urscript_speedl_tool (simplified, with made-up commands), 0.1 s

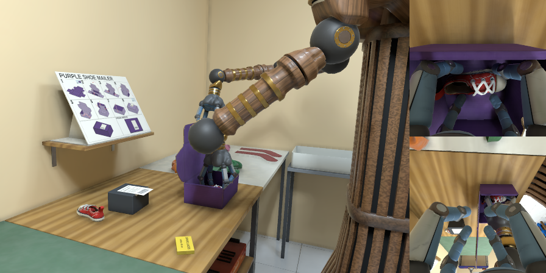R 24 201 1482, -13 93 -35, 44 -27 -86, 46, tips 0 -33 179, 33 0 179, 0 32 179, -32 0 179. L 69 439 1310, 0 100 0, 91 0 41, 86, tips 0 53 179, 53 0 178, 0 -52 179, -53 0 179. Base. Camera 471, 1 16 99, 100 -3 0

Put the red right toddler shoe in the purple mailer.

right: speedl(in_tool([0.000, 0.000, 0.000, 0.00, 0.00, 0.00]), a=5)
right: rq_move(196)
right: set_thumb([0.000, 0.000, 0.000])
right: set_index([0.000, 0.000, 0.000])
right: set_middle([0.000, 0.000, 0.000])
right: set_ring([0.000, 0.000, 0.000])
left: speedl(in_tool([0.000, -0.001, -0.087, 0.00, 0.00, 0.00]), a=5)
left: rq_move(142)
left: set_thumb([0.000, 0.015, 0.005])
left: set_index([0.016, -0.001, 0.005])
left: set_middle([-0.001, -0.021, 0.000])
left: set_ring([-0.015, 0.000, 0.006])
set_base([0.000, 0.000, 0.00])
